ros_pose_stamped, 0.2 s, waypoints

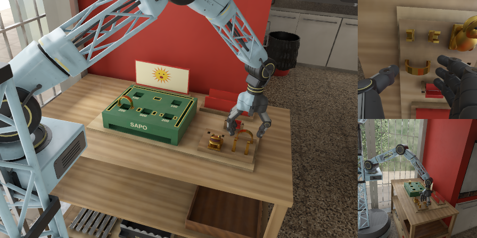R 605 -569 88, -1 0 -100, 9 100 0, 83, tips 0 -54 176, 30 52 178, 0 52 178, -30 52 178. Camera -403 -508 777, 81 18 -56, 24 -97 4
pose: {position: {x: 0.6047, y: -0.5690, z: 0.0882}, orientation: {x: -0.043, y: -0.999, z: 0.000, w: 0.004}}
gripper: {position: 0.0828}
thumb: {thumb_x: 0.0000, thumb_y: -0.0537, thumb_z: 0.1761}
index: {index_x: 0.0303, index_y: 0.0518, index_z: 0.1779}
middle: {middle_x: 0.0000, middle_y: 0.0523, middle_z: 0.1781}
ring: {ring_x: -0.0303, ring_y: 0.0518, ring_z: 0.1779}

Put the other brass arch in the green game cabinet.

pose: {position: {x: 0.6047, y: -0.5693, z: 0.0690}, orientation: {x: -0.051, y: -0.999, z: 0.000, w: 0.002}}
gripper: {position: 0.0835}
thumb: {thumb_x: 0.0000, thumb_y: -0.0543, thumb_z: 0.1760}
index: {index_x: 0.0303, index_y: 0.0516, index_z: 0.1779}
middle: {middle_x: 0.0000, middle_y: 0.0525, middle_z: 0.1786}
ring: {ring_x: -0.0303, ring_y: 0.0516, ring_z: 0.1779}
